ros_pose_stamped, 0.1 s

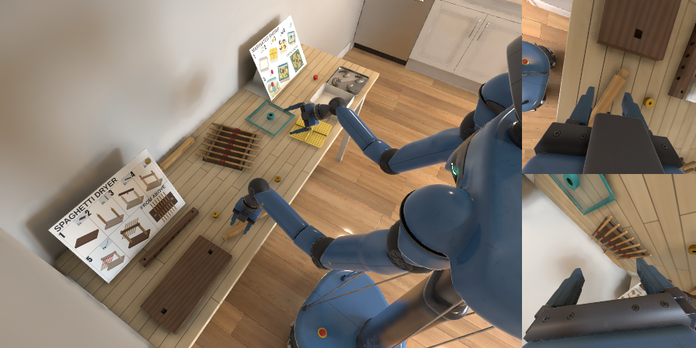R 709 -271 199, 72 39 -57, -69 38 -61, 94. L 574 213 73, 12 33 -94, 97 16 18, 52. Base. Camera 159 643 1234, 36 -47 -81, -76 -64 4
right_pose: {position: {x: 0.7094, y: -0.2706, z: 0.1988}, orientation: {x: -0.550, y: 0.696, z: -0.082, w: 0.454}}
right_gripper: {position: 0.0940}
left_pose: {position: {x: 0.5737, y: 0.2133, z: 0.0733}, orientation: {x: -0.625, y: -0.761, z: -0.166, w: 0.059}}
left_gripper: {position: 0.0518}
base: {forward: 0.0000, left: 0.0000, turn_left: 0.000}

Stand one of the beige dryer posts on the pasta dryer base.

right_pose: {position: {x: 0.7096, y: -0.2710, z: 0.1988}, orientation: {x: -0.550, y: 0.697, z: -0.081, w: 0.454}}
left_pose: {position: {x: 0.5765, y: 0.1983, z: 0.0727}, orientation: {x: -0.665, y: -0.717, z: -0.187, w: 0.098}}
